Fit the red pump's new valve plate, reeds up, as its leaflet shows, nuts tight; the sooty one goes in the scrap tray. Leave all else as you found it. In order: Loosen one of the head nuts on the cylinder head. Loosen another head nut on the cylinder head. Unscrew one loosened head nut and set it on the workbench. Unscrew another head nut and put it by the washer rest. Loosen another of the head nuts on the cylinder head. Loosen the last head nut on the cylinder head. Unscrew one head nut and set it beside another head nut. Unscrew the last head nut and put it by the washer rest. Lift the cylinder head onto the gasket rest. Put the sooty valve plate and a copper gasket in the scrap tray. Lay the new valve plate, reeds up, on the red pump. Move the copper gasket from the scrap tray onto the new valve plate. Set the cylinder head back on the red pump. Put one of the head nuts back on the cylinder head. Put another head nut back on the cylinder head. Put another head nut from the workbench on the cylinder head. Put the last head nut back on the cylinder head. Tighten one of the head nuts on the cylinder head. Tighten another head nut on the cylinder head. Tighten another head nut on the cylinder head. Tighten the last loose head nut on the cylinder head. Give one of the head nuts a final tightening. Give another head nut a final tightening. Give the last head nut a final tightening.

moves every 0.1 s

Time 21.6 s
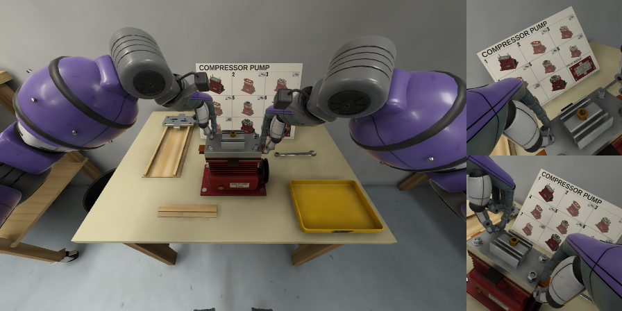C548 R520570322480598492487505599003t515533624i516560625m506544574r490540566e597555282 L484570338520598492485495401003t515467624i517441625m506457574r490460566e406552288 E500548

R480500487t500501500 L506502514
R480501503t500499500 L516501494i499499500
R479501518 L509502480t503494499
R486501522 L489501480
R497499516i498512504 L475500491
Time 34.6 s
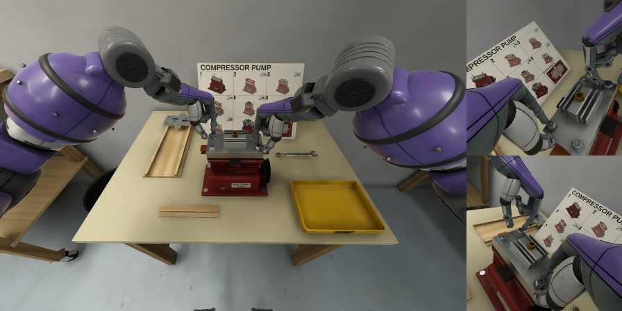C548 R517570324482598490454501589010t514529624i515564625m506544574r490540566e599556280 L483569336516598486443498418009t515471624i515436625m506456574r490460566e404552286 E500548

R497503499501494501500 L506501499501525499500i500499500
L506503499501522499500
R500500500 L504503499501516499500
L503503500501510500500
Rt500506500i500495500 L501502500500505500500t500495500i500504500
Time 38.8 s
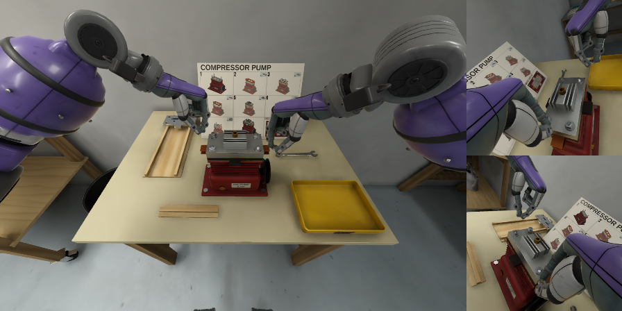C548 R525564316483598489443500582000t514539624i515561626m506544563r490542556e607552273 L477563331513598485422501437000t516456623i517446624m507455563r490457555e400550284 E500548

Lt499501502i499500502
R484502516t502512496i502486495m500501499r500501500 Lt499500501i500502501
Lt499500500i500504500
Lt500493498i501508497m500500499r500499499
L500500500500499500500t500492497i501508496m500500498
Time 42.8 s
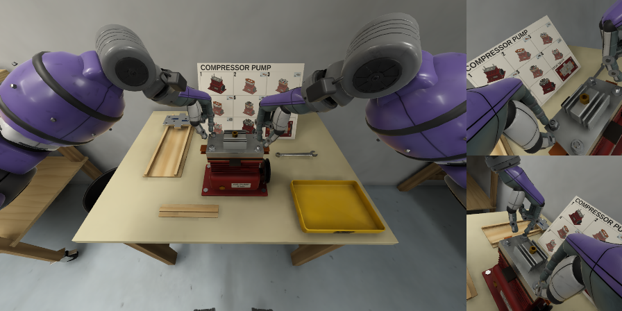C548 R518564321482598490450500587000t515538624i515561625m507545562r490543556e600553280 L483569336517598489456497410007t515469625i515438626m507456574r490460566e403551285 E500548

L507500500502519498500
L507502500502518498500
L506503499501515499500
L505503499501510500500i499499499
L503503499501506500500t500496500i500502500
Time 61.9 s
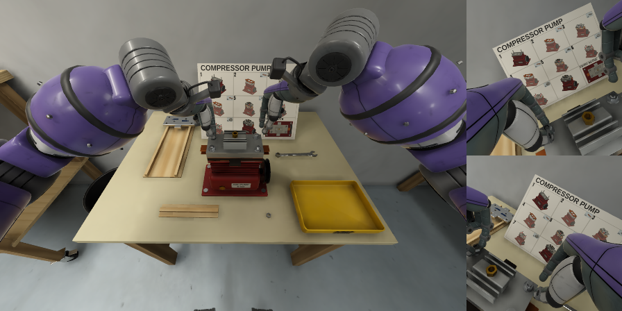C548 R520566337481598492487505599004t515533625i516560626m506543574r490540566e593552286 L486571337521598499498500400001t515464624i516441624m506456568r490460559e409554289 E500548

L500498500
Lm500500497r500499498
hold
Lm500499497r500499499
hold
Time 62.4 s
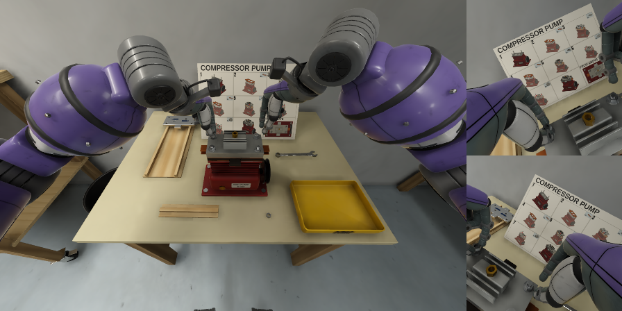C548 R520566337481598492487505599004t515533625i516560626m506543574r490540566e593552286 L486570337521598499498500400001t515464624i516441624m506455563r490458556e409553289 E500548

L500499500
hold
hold
L500499500
L500498500
L499491500
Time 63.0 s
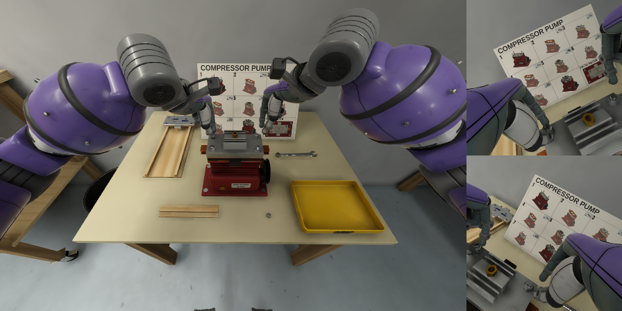C548 R520566337481598492487505599004t515533625i516560626m506543574r490540566e593552286 L486570337521598499498500400001t515464624i516441625m506455562r490458556e409553289 E500548

L497482498
L490482493500506500500
L481489487500514501500e474491484
L471496481500520501500
L466500478500523500500
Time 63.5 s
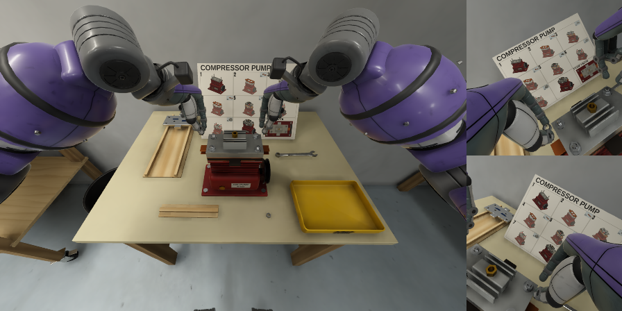C548 R520566337481598492487505599004t515533625i516560626m506543574r490540566e593552286 L478563331520598496481500402001t515464624i516441625m506455562r490458556e400549283 E500548

L464503476499525500500
L464504476499525500500
L466506478499524499500
L469510480500524499500
L472517482500521500500
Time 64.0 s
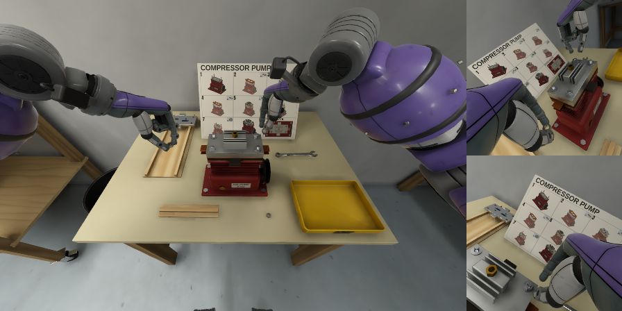C548 R520566337481598492487505599004t515533625i516560626m506543574r490540566e593552286 L460566319517598488441500420001t515464624i516441625m506455562r490458556e383547262 E500548

L476525484499516500500
L483536488499510500500
L490546493
L494553497
L498554499
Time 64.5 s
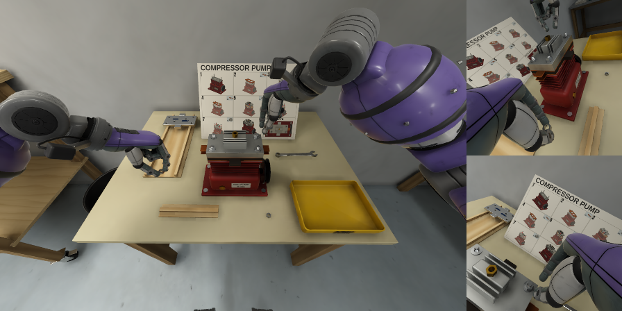C548 R520566337481598492487505599004t515533625i516560626m506543574r490540566e593552286 L452586314514598485429500430001t515464624i516441625m506455562r490458556e378548250 E500548

L500553500
L500553500
L500547500e504513499
L500541499
L500529500
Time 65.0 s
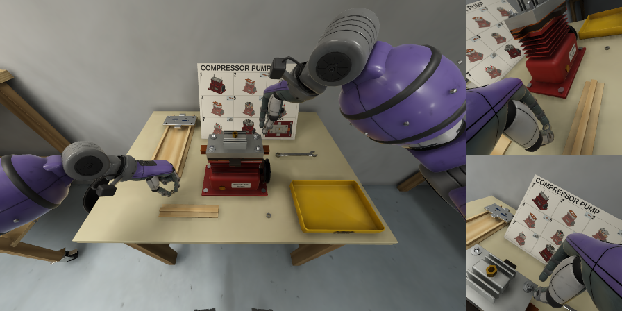C548 R520566337481598492487505599004t515533625i516560626m506543574r490540566e593552286 L452612314514598485429500430001t515464624i516441625m506455562r490458556e380556248 E500548

L500518500t502489497i501510497r500499500
L500509500t501495499i500505499
Lt500501500i500499500r500501500
Lr500501500
Lt500502500i501499500
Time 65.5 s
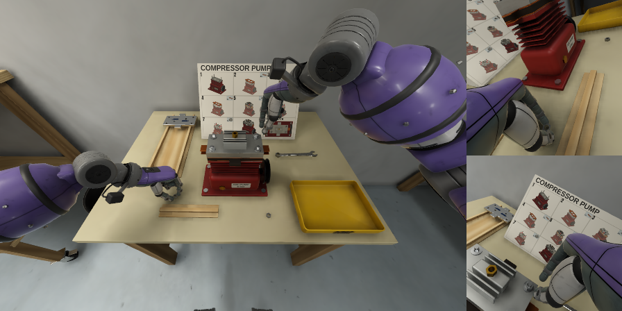C548 R520566337481598492487505599004t515533625i516560626m506543574r490540566e593552286 L452617314514598485429500430003t515465624i516439625m506455562r490458556e381558248 E500548

Lt500502500i500498500
hold
hold
Lt500503500m500501505r500501504
Lt500503500i499499500m500501504r500501505
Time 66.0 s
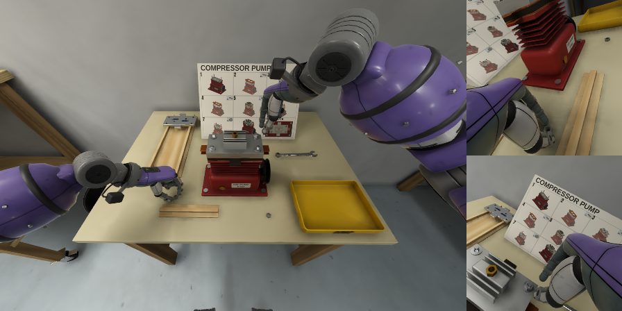C548 R520566337481598492487505599004t515533625i516560626m506543574r490540566e593552286 L452617314514598485429500430006t515468624i516437625m506455563r490458557e381558248 E500548

Lt500503500i499499500m500501508r500501508
Li499499500m500500504
Lr500500504
Lt500502500i500498500m500500502r500500502
R500503500500500501500 L500494500t500503500i500498500m500500502
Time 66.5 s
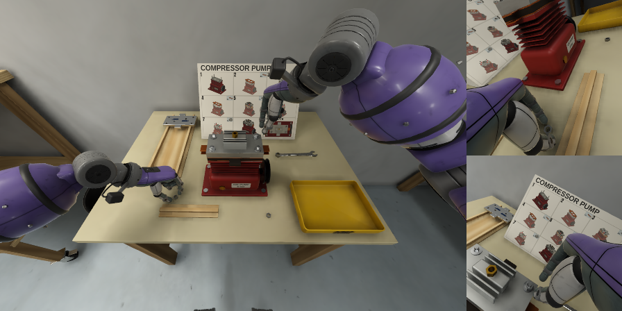C548 R520566337481598492487505599004t515533625i516560626m506543574r490540566e593552286 L452617314514598485429500430010t515471624i515435625m506456570r490460565e381558248 E500548

R501508501 L500485500m500500502
R502510501 L500472500m500500502
R501510500 L500460500m500500502
R500507500 L500452500m500500502
L500448500m500500502
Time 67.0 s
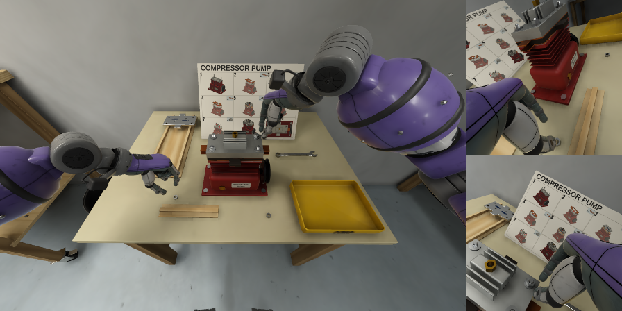C548 R521570337480598492487505599004t515533625i516560626m506543574r490540566e594554285 L452601314514598486429500430013t515473624i515433625m506456573r490460566e379552248 E500548

L500448500
L500446500
L505448502
L511450505e506494522
L517460507499494500500t500499500i500502500
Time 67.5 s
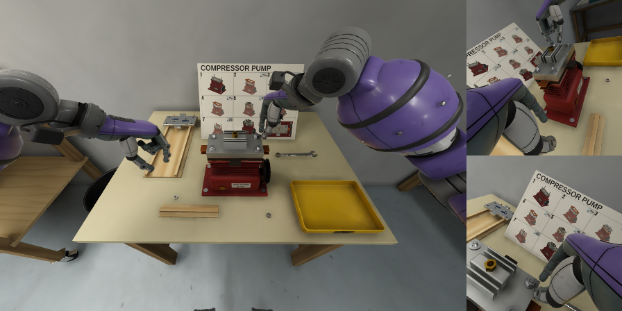C548 R521570337480598492487505599004t515533625i516560626m506543574r490540566e594554285 L454573315514598486429500430013t515473624i515433625m506457574r490460566e379546254 E500548

L521473508499485500500t500501500i500499500
L526486510498479501500i500499500
L530493512498477501500t500495499i500504499m500500499
L535497514498476500500t500498500i500503500m499500500
L537500515499476500500t500497500i500503500
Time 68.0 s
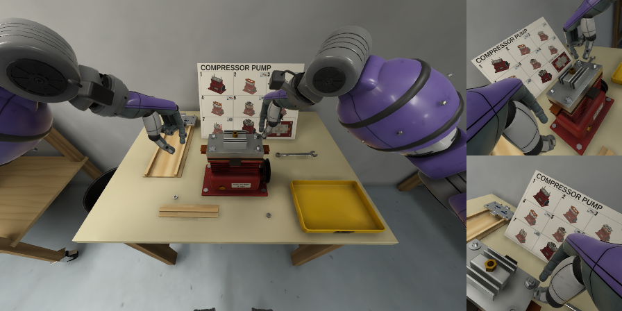C548 R521570337480598492487505599004t515533625i516560626m506543574r490540566e594554285 L468565320518598488458496409009t515471623i515436625m506457574r490460566e389548271 E500548

L533502512499478501500t500498501i500502501m500500501
L529502510499480501500i500503501
L520506507500487500500t500497500i500503500
L510512504500494500500t500496499i500505499m500500499
L503512501t500498500i500501500m500500499
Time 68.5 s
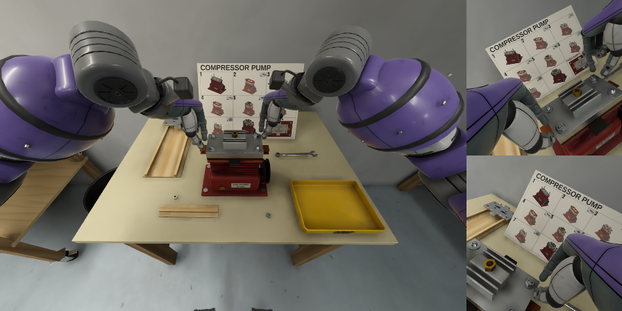C548 R521570337480598492487505599004t515533625i516560626m506543574r490540566e594554285 L481568325520598492485495401005t515468624i516439625m506457574r490460566e401551284 E500548

L501506501m499500500
Li500499500m500500501
hold
hold
R499501495 L503502504
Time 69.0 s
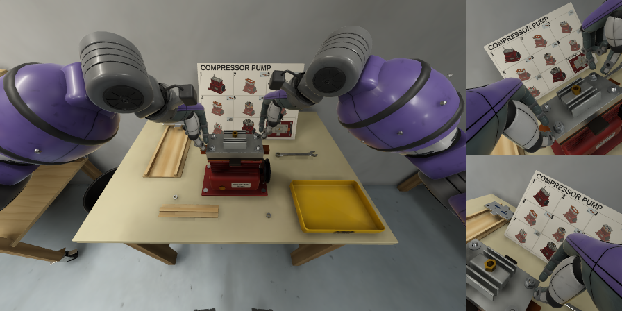C548 R521570337480598492487505599004t515533625i516560626m506543574r490540566e594554285 L481570326520598492485495401004t515467624i516440625m506457575r490460566e401552284 E500548

R497503488 L508504509500499500500
R494503488 L511504509
R490502492 L512501504
R486501495i500499499 L513500500
R481501496i501497499 L514501498
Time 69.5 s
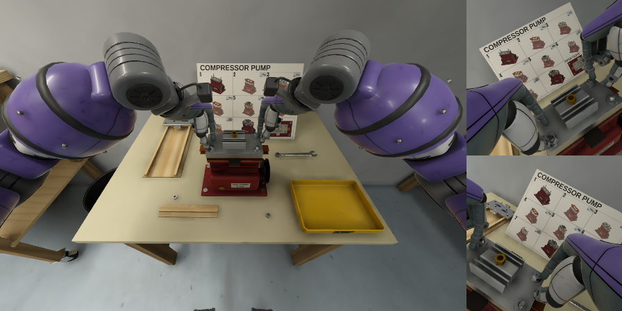C548 R519570334481598493489505599006t515533625i515565626m506543574r490540566e593555285 L486570328519598492486495401007t504470624i516440625m506457575r490460566e406552287 E500548

R479502505500492501500i501495498 L509502488500506499500t510496500
R481503518500484501500i502491498 L500504476500513499500t514495500
R496501522500487501500i501490498 L492505478500512500500t512496500
R507500514500494501500 L490500490t503499500
R513499507i500501500 L487501498t499501501
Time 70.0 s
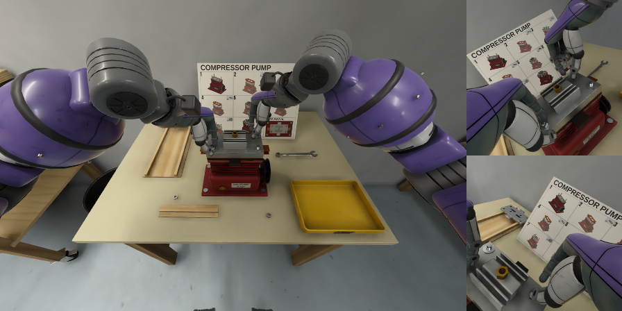C548 R514571339481598489473505596006t522529625i516557625m506543574r490540566e590555287 L485570321519598490472495404007t519465624i515429627m506457575r490460566e403553284 E500548

R515499505t493504499 L485501502i500512498e486495490
R516499497500495499500t491505499i499503501 L492501511499506500500t497502500i501516497
R515501485500487499500t490508498 L505501522499513500500i501516497
R507503482500488500500t489509497 L513501521500512500500i501510497
R496500487500494501500t497502499 L513500508i500501500
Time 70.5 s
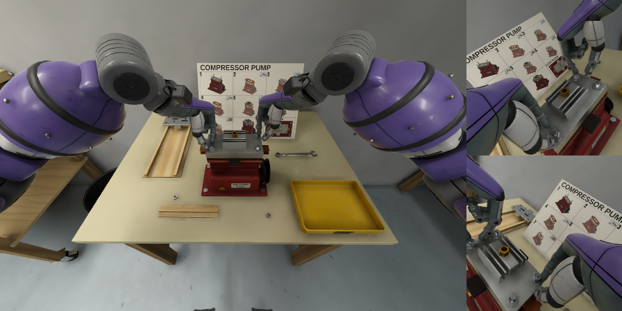C548 R520571335483598488461505592003t513535623i515563626m506543574r490540566e596555283 L485571328517598487459495409006t512472625i517446624m506457575r490460566e402552284 E500548

R489500491t500499500 L512500498t502497500i499495501
R484501491i501496499 L513500494500500499500t506493500i499494502
R483502501499494500500t502498501i501490498 L506500486500506499500t510491500
R486502515500487499500i502487497 L496501476500513500500t512489499i500498500
R494501521500487500500i501493498 L490501481500512500500t513489499i500499500
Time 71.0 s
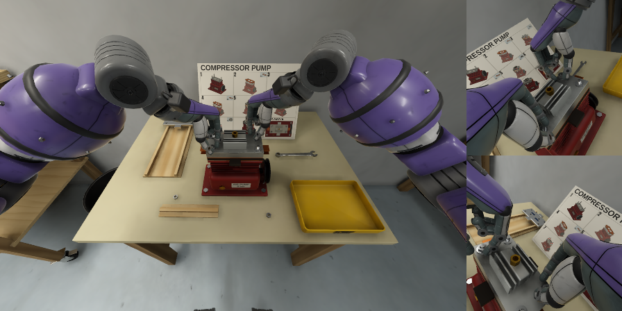C548 R513571337485598485450505587005t515531625i516558625m506543574r490540566e591555287 L486571322515598485449495414003t516465624i516438626m506457575r490460566e402552284 E500548

R502500515i500499500 L487500494t502498499
R509500511t499504499i500503501e504495499 L486500503500501500500t499503500
R513500510t495508498 L484501508t497504500i500507498
R516499501501503500500t493510498 L489502516500496501500i500511498
R515499485500507500500t493513497 L500502523499492501500i500516497
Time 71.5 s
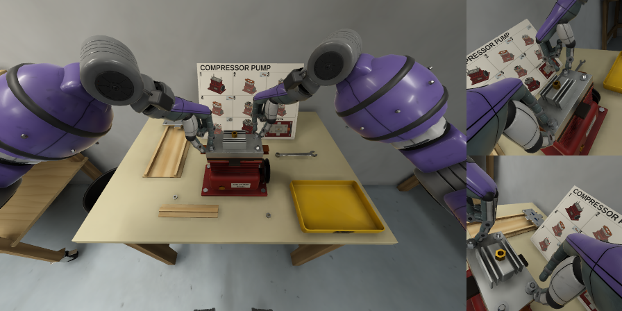C548 R519571339484598485450505586004t514533624i516560625m506543574r490540566e593554286 L482571325516598485448495415004t516467624i516439626m506457575r490460566e399552281 E500548

R505499477500507500500t498505499 L515500515499493500500t499500500i500511497
R491500481t500499500 L523499500500496500500i499503499
R481501496499503500500t502497501 L514500485501496500500i499497500
R478502512499505500500i501492499 L500501474501493500500i499495501
R494501520500506500500i501492498 L488502480500493500500t510493500
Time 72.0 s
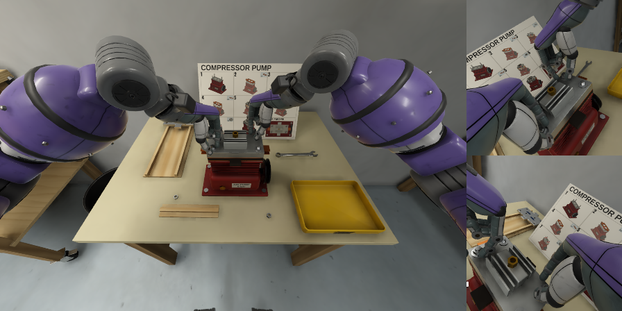C548 R514571338483598487459505591006t515531625i516561626m506543574r490540566e592555286 L487571322517598487457495410006t514468624i515438625m506457575r490460566e403553285 E500548

R512500518500503500500i500497499 L479500497t504497500
R520500503500503500500i500501500 L483501515499496500500t501500500
R518500486500507499500t493509498 L491502527500492501500i498508499
R501500478500506499500 L508501518500493500500i500510498e512497512
R488499482t500501499 L521499503
